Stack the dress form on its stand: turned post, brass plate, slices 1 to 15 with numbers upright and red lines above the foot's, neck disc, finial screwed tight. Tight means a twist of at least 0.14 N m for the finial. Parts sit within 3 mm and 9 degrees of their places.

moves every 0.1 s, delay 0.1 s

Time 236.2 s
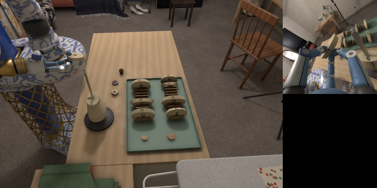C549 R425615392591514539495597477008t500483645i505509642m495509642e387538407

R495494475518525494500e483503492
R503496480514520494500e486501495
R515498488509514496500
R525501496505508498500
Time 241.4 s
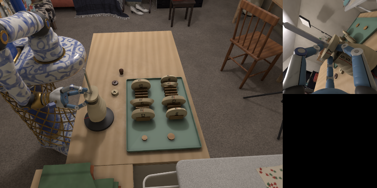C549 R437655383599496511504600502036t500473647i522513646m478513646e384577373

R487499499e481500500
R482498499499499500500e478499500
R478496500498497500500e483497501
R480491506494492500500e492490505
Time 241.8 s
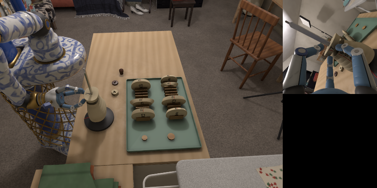C549 R430654383599496512504600501037t500473647i522513646m477514647e377576373

R484483514489485500500
R491475521484479500500
R497470526481475500500
R501469529479472499500
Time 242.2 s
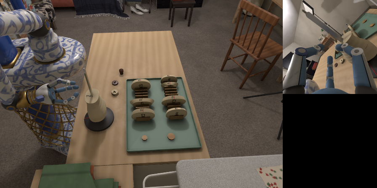C549 R424646390594500535506599484037t500473647i522513646m477514647e379564380

R503470529479471497500
R506472527479472495500
R508474527479472494500
R510476527480472493500
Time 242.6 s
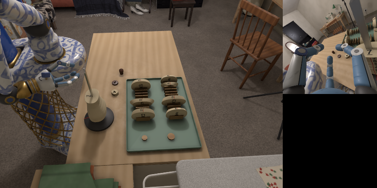C549 R426633405569515571525586456037t500473647i522513646m477514647e387548393

R511478526480472492500
R514481524481472491500
R517484524481472491500
R520487523482472490500
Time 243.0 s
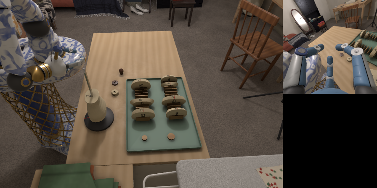C549 R430626415543530585551570450037t500473647i522513646m477514647e393538408

R522490522483472488500
R524493520484473487500
R527496519484473487500
R530499519485473487500
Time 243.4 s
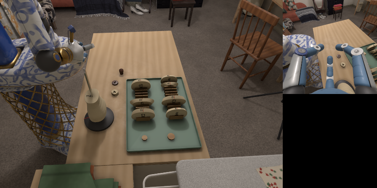C549 R439622424512548587581546463037t500473647i522513646m477514647e398534418

R532502518485473486500
R534505516486473485500
R537508515487473485500
R540511515487473485500
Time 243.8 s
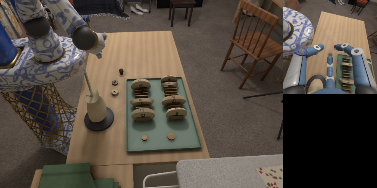C549 R455625432488568572598518499037t500473647i522513646m477514647e406535422

R541514515487473485500
R543516513488473484500
R545518512488473484500
R547521511488473484500
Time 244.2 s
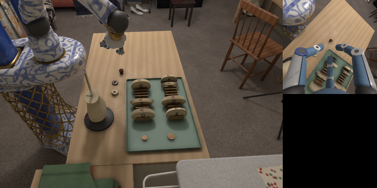C549 R471631436479582554594501534037t500473647i522513646m477514647e418540423

R548523510489472484500
R550525509489472484500
R552527508489472483500
R553529508489472483500
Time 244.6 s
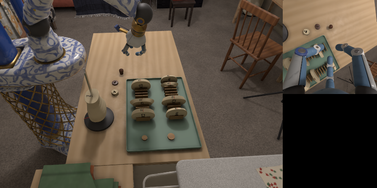C549 R493642440481593531569490571037t500473647i522513646m477514647e433550427

R552529507489473483500
R552530506490473483500
R552531505490473484500
R550532504490475485500
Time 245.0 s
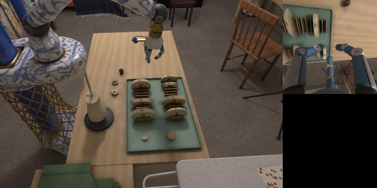C549 R519657443497599510525491596037t500473647i522513646m477514647e446563432

R546532504491477485500
R537532503493482488500
R524530500495488492500
R512525498497494495500
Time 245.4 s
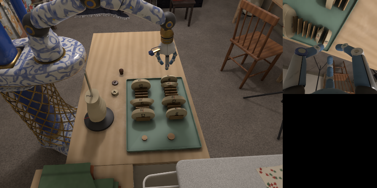C549 R535668445510599502498498600037t500473647i522513646m477514647e454576437

R503516498
R500508498
hold
R499501499
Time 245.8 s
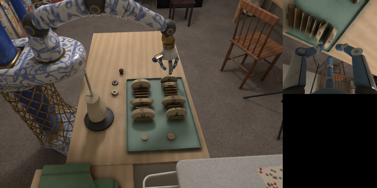C549 R537674445513599500495500600037t500473647i522513646m477514647e455578437

hold
hold
hold
R500504500
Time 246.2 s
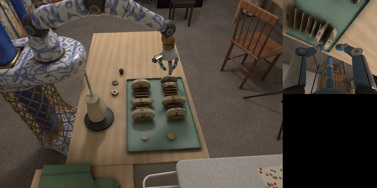C549 R536674445513599500495500600037t500473647i522513646m477514647e455578437

R500509500
R500514499
R500516499
R500517499
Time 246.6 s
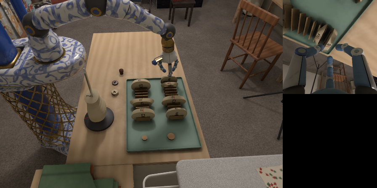C549 R536681444513599500495500600037t500473647i522513646m477514647e456581437

R500515500
R500510500
R499507500
hold
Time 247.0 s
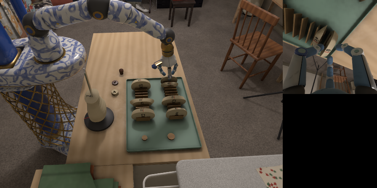C549 R536685444513599500495500600037t500473647i522513646m477514647e457584437

hold
hold
Rt500506500i496497501m505497500
Rt500511500i492495501
Rt500505500i496497500m505497500
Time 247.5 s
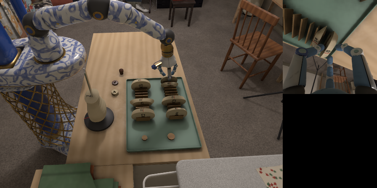C549 R536685444513599500495500600029t500478647i520511647m480512647e457584437

Rt500503500i494497500m505497500
R500500500t500507497i492495496m508495496
Rt500519491i478487487m521487487
Rt500528483i469481475m530482476
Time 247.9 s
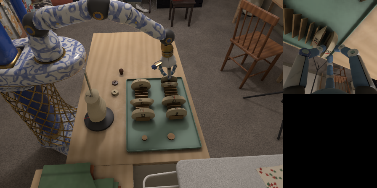C549 R536685444513599500495500600013t500482646i510508644m490509644e457584437

Rt500527484i474482479m525483480
R500497501i483483486m516485487
R500493501t500524487i481485484m518485486
R499484500501501500500m517486486
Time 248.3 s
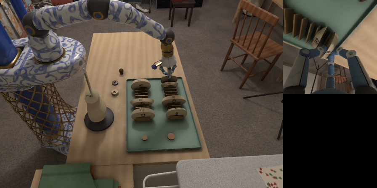C549 R537684444513599500495501600008t500483646i506508643m494508642e457583437

R497474499501503501500t500523487i482485484m517486486
R492467497502509503500t500522488i483486486m516486487
R485466495504517506500t500521489i484486487m515487488
R479468491506523509500i485486488m514487489
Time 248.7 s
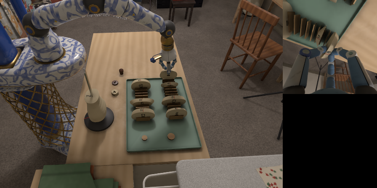C549 R532669443508600502514497599008t500483646i506508643m494508642e453574436

R474471489507528511500t500520490m513487489
R472472488508531513500i486487489m513488490
R471472488508532513500t500519490i487487489m512488490
R471473487508531513500t500518490i488488490m511489491
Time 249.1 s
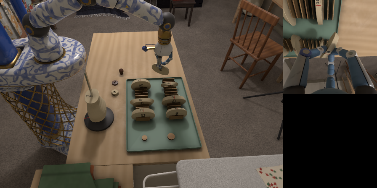C549 R521659439496599511552492585009t500483646i506508643m494508642e448566432

R471474487509531512500t500517491i489488491m510489492
R471474487509531512500
R471474487509531513500m509490493
R472475487510531513500t500517492i489489492
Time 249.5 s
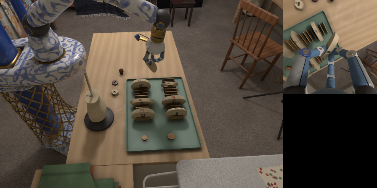C549 R508647434489596527586496551009t500483646i506508643m494508642e440558426

R471475486511531512500
R470476485511531512500
R469476486511531512500t500516492i490489492
R470477486512531512500i491490493m508491494
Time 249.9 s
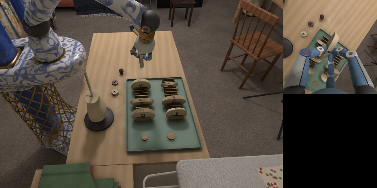C549 R495637429491588547600507507009t500483646i506508643m494508642e429550421

R470477485512531511500t500515493i492490494m507491495
R470478484513530511500t500514493i493490494m506491495
R469479485514529511500
R469480484515530510500i493491494m506492495
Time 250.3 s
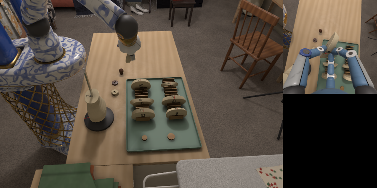C549 R483627423503577564590525465009t500482647i506508643m493508643e417542418

R468480483515530510500t500513494i494491495m505492496
R468481483515529509500
R468483483516528509500
R467485482518528508500m505493496
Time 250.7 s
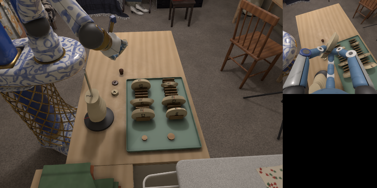C549 R468617415529561574558550436010t500482647i506508643m493508643e404536419

R467486481518528507500
R467487481518527507500t500513494i495492496m504493496
R467489481519527506500
R467491479520527504500
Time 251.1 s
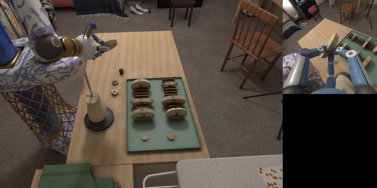C549 R456612408552547572528570434010t500482647i506508643m493508643e394532420

R466493477521526503500
R465496476522525503500
R465499475523524501500
R465501473523524499500
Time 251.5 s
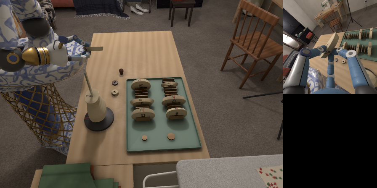C549 R441609397577527558503589455010t500482647i506508643m493508643e387533416

R465504471523524498500
R466506471523523497500e482512474
R470508472522521496500
R482508478518517496500
